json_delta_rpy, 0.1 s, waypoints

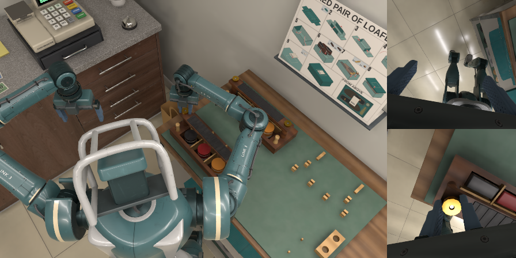R 523 -121 156, 0 0 -100, -20 -98 0, 28. L 356 216 344, 0 0 -100, 0 -100 0, 110. Base. Camera -295 -151 1254, 55 0 -83, -1 -100 0

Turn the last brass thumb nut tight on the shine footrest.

{"right": {"position": {"x": 0.0, "y": 0.7, "z": 0.2}, "rotation": {"roll": 0.0, "pitch": 0.0, "yaw": -27.5}, "grip": 0.00}, "left": {"position": {"x": 0.0, "y": 0.2, "z": -0.1}}, "base": {"forward": 0.0, "left": 0.1, "turn_left": 0.0}}
